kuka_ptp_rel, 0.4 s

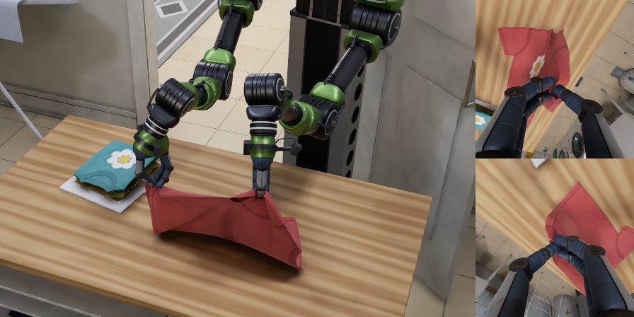R joints -17 64 54 -28 -88 -141, 791 -59 212, 0 0 -100, -88 48 0, 0, tips 0 -1 145, 12 8 146, -12 10 147. L joints -2 63 71 -19 -98 -158, 770 236 293, 0 0 -100, 87 49 0, 0, tips 0 4 145, 12 -8 147, -12 -7 146. Torso joints 519. Base. Camera 1894 840 1293, -70 -41 -58, -52 86 1

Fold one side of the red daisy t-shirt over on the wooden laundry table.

R: PTP_REL {A1 0.00, A2 0.23, A3 -0.07, A4 0.00, A5 -0.14, A6 -0.08}
L: PTP_REL {A1 0.07, A2 0.14, A3 0.08, A4 0.04, A5 -0.19, A6 -0.12}
L: GRIP(0.1)
SET_torso({t1 30.3})
